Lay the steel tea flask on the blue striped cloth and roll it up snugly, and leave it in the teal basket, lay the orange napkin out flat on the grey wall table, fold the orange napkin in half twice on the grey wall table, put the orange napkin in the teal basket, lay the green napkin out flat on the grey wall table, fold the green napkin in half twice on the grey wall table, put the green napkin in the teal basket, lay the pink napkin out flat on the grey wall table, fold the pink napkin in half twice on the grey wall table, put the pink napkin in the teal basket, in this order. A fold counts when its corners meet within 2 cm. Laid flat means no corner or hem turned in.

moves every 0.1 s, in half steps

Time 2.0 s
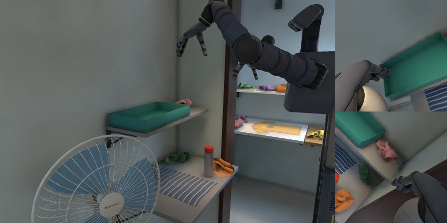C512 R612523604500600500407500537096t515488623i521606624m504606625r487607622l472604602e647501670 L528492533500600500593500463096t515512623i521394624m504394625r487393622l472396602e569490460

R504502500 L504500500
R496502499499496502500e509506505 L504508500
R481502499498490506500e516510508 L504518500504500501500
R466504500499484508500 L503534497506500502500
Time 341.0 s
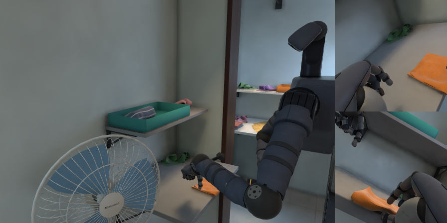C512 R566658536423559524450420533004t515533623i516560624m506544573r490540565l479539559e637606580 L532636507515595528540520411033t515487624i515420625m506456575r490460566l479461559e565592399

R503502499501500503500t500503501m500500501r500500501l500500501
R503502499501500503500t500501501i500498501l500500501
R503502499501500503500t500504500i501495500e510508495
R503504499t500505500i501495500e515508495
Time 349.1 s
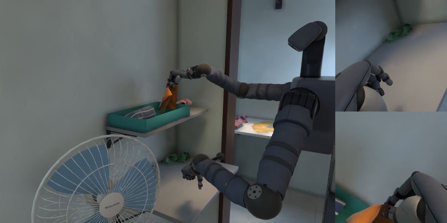C512 R501534589448580531431440541000t516538626i518552626m507545563r490543556l478542551e608542602 L532636507515595528540520411033t515487624i515420625m506456575r490460566l479461559e565592399

R475510516503500503500
R476512517502500505500e497504497
R479516515502500505500e497506497
R482518514504500506500e499512497
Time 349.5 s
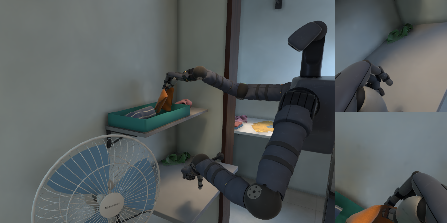C512 R495537593446578532433437540000t516538626i518552626m507545563r490543556l478542551e607543600 L532636507515595528540520411033t515487624i515420625m506456575r490460566l479461559e565591399

R483526511504500506500e501518498
R486528508502500505500e499518497
R494530504500500504500e504518501
R503532499501500503500
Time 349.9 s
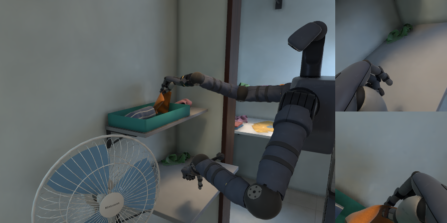C512 R492543595443575534436434539000t516538626i518552626m507545563r490543556l478542551e607547600 L532636507515595528540520411033t515487624i515420625m506456575r490460566l479461559e565592399

R510530495
R514528492
R517524489
R518524488
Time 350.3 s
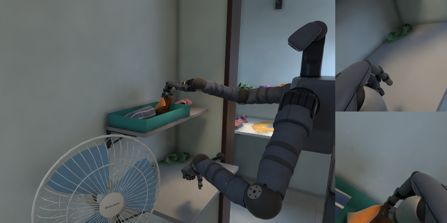C512 R495549593443575534436433538000t516538626i518552626m507545563r490543556l478542551e609552601 L532636507515595528540520411033t515487624i515420625m506456575r490460566l479461559e565592399

R520524488
R520522488499500497500
R520520488498500495500
R520520486496500494500
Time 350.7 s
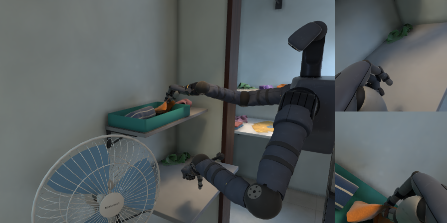C512 R499554590444576533435435539000t516538626i518552626m507545563r490543556l478542551e611555603 L532636507515595528540520411033t515487624i515420625m506456575r490460566l479461559e565592399

R521518485496500494500
R520516486497500492500
R519512490497500492500
R514508492e506496507
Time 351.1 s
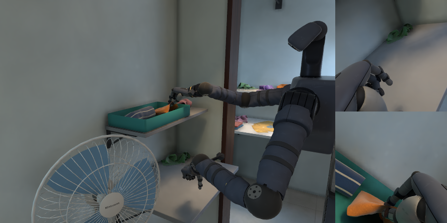C512 R504558587448579531432439541000t516538626i518552626m507545563r490543556l478542551e613557603 L532636507515595528540520411033t515487624i515420625m506456575r490460566l479461559e565592399

R506504496
hold
hold
R501500498
R501500498498500499500
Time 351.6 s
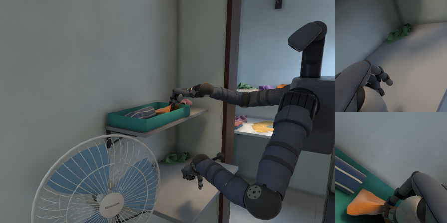C512 R505559587448580531431440541000t516538626i518552626m507545563r490543556l478542551e613556604 L532636507515595528540520411033t515487624i515420625m506456575r490460566l479461559e565592399

R503502497499500497500
R506506496498500495500
R506506496498500495500
R506506496498500495500
